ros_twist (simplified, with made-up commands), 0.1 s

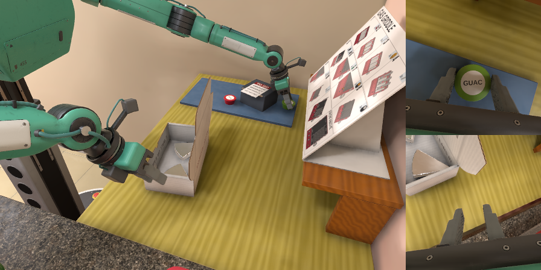R 563 -239 187, 44 36 -82, 90 -25 37, 30. L 860 424 44, 45 2 -89, 4 -100 0, 53. Base. Camera 771 -601 617, -21 76 -61, 96 27 0

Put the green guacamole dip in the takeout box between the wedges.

right_twist: {linear: {x: 0.000, y: 0.000, z: 0.000}, angular: {x: 0.00, y: 0.00, z: 0.00}}
right_gripper: {position: 0.030}
left_twist: {linear: {x: -0.005, y: 0.002, z: 0.178}, angular: {x: 0.00, y: 0.00, z: 0.00}}
left_gripper: {position: 0.051}
cmd_vel: {linear: {x: 0.000, y: 0.000}, angular: {z: 0.00}}
